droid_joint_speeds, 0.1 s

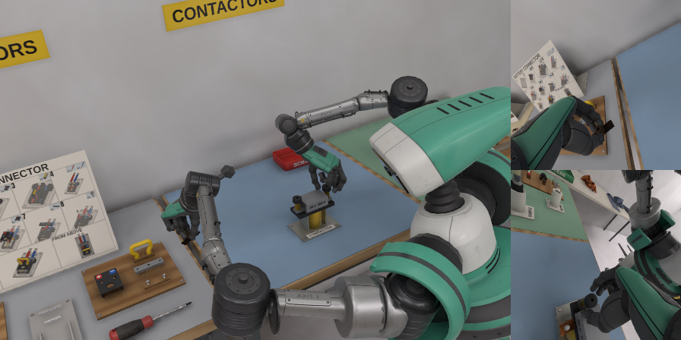R joints 138 32 -117 87 -46 115 31, 477 -180 121, 1 1 -100, -94 -33 -1, 32, tips 14 23 124, 24 70 125, 6 71 125, -10 40 66, -22 39 60. L joints 123 45 -95 88 77 -68 43, 675 180 123, 0 0 -100, -100 7 0, 7, tips 15 -35 124, 24 -58 125, 6 -56 125, -10 -43 56, -22 -42 51. Torso joints 120. Base. Camera -110 856 896, 54 -67 -51, -81 -58 -9

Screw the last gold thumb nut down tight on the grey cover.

[0.53, -0.14, -0.28, 0.67, -0.65, -0.23, -1.67, 0.67, 0.000, 0.000, 0.000, 0.000, 0.000, 0.000, 0.000, 0.000, 0.000, 0.000, 0.000, 0.000, 0.000, 0.000, 0.000, 0.04, 0.02, 0.02, 0.04, 0.00, -0.03, 0.01, 1.00, 0.000, 0.000, 0.000, 0.000, 0.000, 0.000, 0.000, 0.000, 0.000, 0.000, 0.000, 0.000, 0.000, 0.000, 0.000, -0.008, 0.000, 0.000, 0.00]
